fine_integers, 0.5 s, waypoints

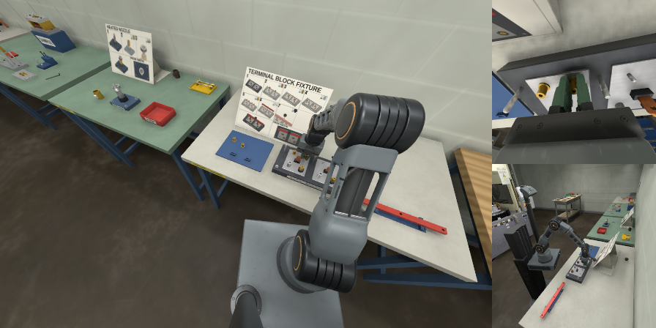R 499 -55 56, 0 0 -100, -34 -94 0, 12. Base. Camera 11 174 671, 55 6 -83, 10 -99 0
49939,-5526,5622,30949,-5358,40,1247,0,0,0

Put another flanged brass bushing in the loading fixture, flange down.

49921,-5532,5638,30943,-5427,11,2892,-6,-1,-2
